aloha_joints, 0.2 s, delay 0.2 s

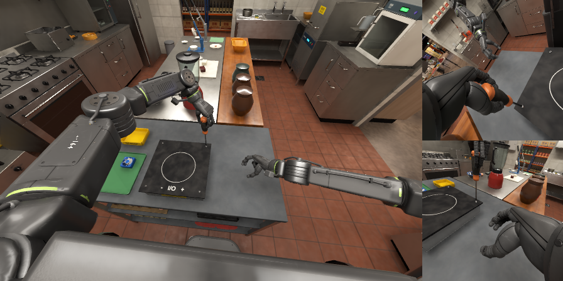R joints 67 63 -105 122 28 -24 88, 418 -116 173, -13 51 -85, 97 25 1, 44, tips 12 11 104, 20 67 105, 5 68 105, -8 34 55, -18 33 50. L joints 84 19 -95 48 128 -80 -92, 585 82 261, 0 0 -100, 42 91 0, 26, tips 13 -18 104, 20 -57 105, 6 -57 105, -9 -36 47, -18 -35 43. Torso joints 916. Base. Head 6 52. Camera 130 7 720, 62 6 -78, 10 -99 0
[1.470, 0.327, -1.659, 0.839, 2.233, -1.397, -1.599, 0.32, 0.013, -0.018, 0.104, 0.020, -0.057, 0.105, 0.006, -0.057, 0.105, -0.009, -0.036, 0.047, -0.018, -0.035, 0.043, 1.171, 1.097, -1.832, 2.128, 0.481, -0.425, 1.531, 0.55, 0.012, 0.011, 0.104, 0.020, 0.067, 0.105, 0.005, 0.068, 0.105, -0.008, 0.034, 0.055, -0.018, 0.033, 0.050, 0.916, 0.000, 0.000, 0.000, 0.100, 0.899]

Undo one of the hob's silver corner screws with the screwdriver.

[1.461, 0.318, -1.658, 0.819, 2.230, -1.404, -1.618, 0.13, 0.015, -0.039, 0.098, 0.018, -0.046, 0.102, 0.005, -0.047, 0.101, -0.009, -0.035, 0.047, -0.018, -0.035, 0.043, 1.171, 1.097, -1.832, 2.129, 0.481, -0.425, 1.531, 0.55, 0.012, 0.011, 0.104, 0.020, 0.068, 0.105, 0.005, 0.067, 0.105, -0.008, 0.034, 0.055, -0.018, 0.033, 0.050, 0.916, 0.000, 0.000, 0.000, 0.100, 0.899]
